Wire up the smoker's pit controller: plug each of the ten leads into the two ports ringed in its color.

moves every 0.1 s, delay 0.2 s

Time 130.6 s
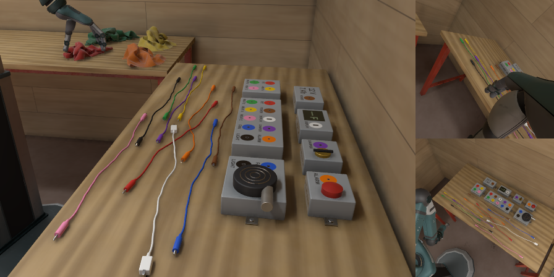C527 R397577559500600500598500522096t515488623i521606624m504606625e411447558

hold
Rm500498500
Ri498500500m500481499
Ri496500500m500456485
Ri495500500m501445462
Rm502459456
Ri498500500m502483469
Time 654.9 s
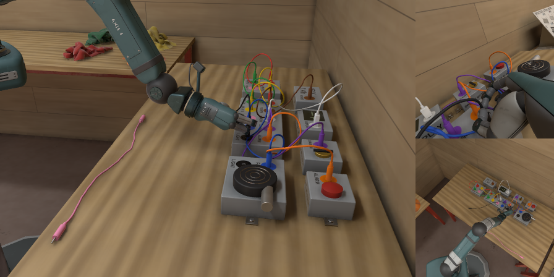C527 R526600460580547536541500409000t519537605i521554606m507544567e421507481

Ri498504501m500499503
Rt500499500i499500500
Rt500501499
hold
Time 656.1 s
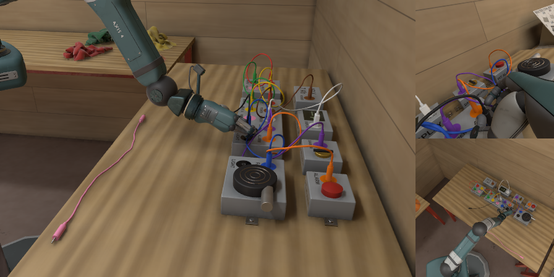C527 R526602461580547537541500409011t517529607i517565608m506543574e422508481

hold
R500500500
Rt500505500i500495500
hold
Ri500495500
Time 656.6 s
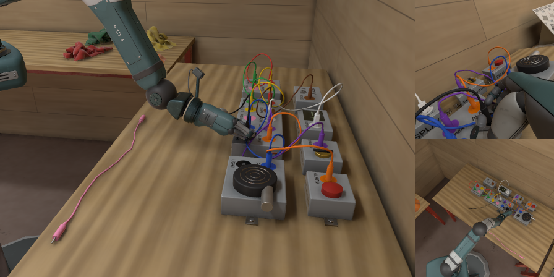C527 R525604461580547537541500409011t517529607i517565608m506543574e422509481

Ri500495500
Rt500497500i500495500
Ri500495500
Rt500499499i500499499
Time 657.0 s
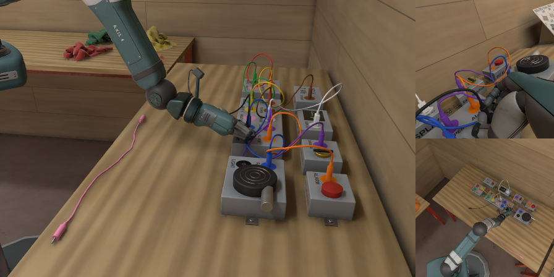C527 R525604461580547537541500409003t517533607i518560608m506543574e422509481

Rt501511495i502491494m500500499
Rt503522488i504482487m500500497
Rt504527482i506477481
R500501500t504525483m500500497
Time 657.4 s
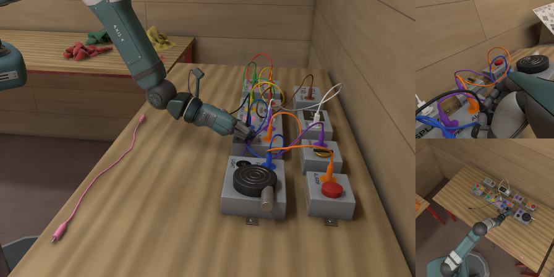C527 R525604461580547537541500409002t517533606i519556607m506543574e422509481

R499503501500500500500i506476481m500500497
R499505501t503521487i505478484m500500497
R498507502t502517490i504481487m500500497
Rt502519489i505479485m500500497
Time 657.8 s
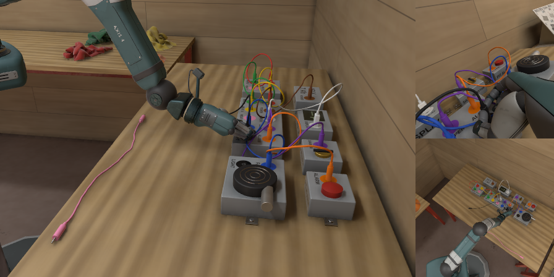C527 R526604461580547537541500409000t518536605i519556608m506544570e422510481

R498508500t502521486i505477482m500500497
R499509500t503523484i506475479m500500497
R499510501t503524483i506474478m500500497
R498511502m500501498
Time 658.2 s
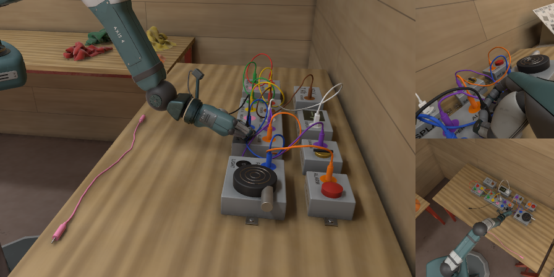C527 R526604461581546537542499409000t518536605i519556608m506544566e422510481

R496512503
R496513502t503524483i506475479m500501499
R497513501
R498513501
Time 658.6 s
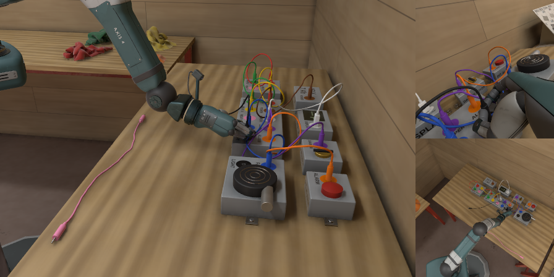C527 R525605461581546537542499409000t519537604i519556608m506544563e423511481

Rt502524485i506474479
hold
hold
Rt501522486i506475478
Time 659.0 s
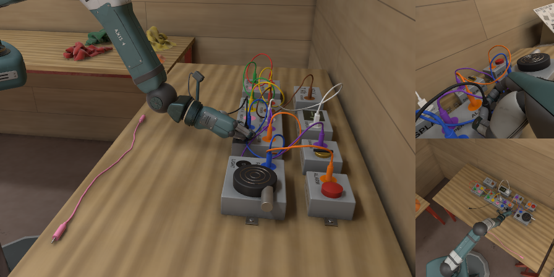C527 R526606462580547537542499409000t521539602i519556608m506545563e423512481

R492506498t501524483i506477481
R492506498t501524482i506477480
R491506497t501525481i506477478
R490507496t501526480i506476477
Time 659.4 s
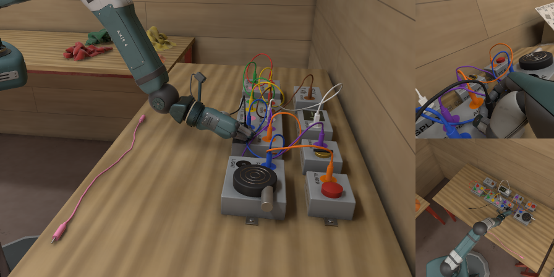C527 R527607462580547537542499409000t522542605i520549607m506545562e423512481

R489507496t501526479i506476476
R489508497
Rt501527478i506476474
R489509498
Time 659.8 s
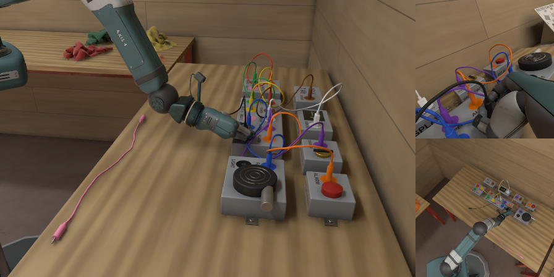C527 R527607462580547536542499409000t522541606i520549609m506545562e423512481

R488510497
R489510496
Ri507476474
R489511497
R489511498
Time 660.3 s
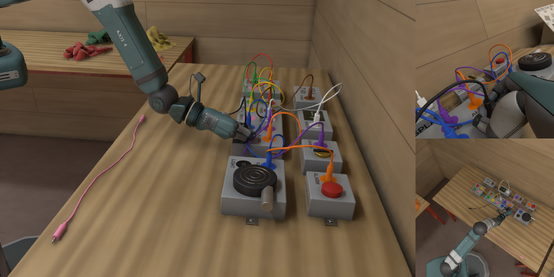C527 R527607462580548536542498409000t522542606i520549609m506545562e423512481

hold
hold
hold
R493506499
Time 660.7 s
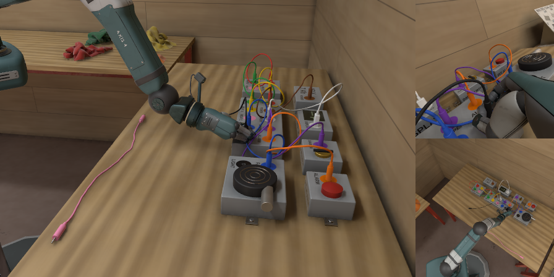C527 R527607461580548536542498409000t523542606i519549609m506545562e423512481

R497502499t501526478i506476476
R497502499t499519486i504484484m500500502
R497502500t496502496i501501495m500499505
Rt494489500i498515499m500499510
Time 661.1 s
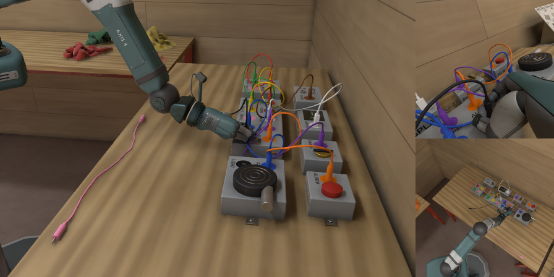C527 R527607461580548536542499409000t523541606i519548609m506545562e423512481

Rt495488501i498516499m500499507
Rt494490500i498514501m500501509
R499501503t495495499i499506501m500501505
R501501504t497497499i500501500m500501506
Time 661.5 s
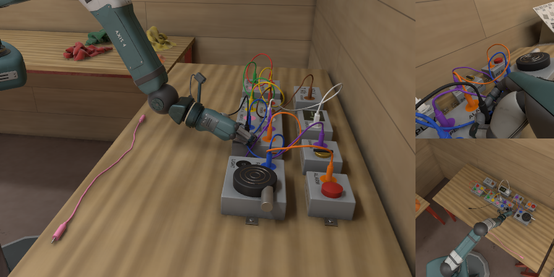C527 R526607460580548536541500409009t519529608i518562607m506543571e423512480

R501500503t500501499
R501494502t502503500i500499500
R501490502m499500501
R500491501m499500499
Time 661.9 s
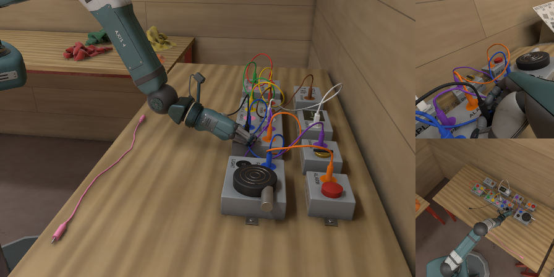C527 R526607461580547537542500409013t516527606i518565608m506544578e423512481

Rm500500498
R500500499
Rm500500498
R500500499m500499498
hold
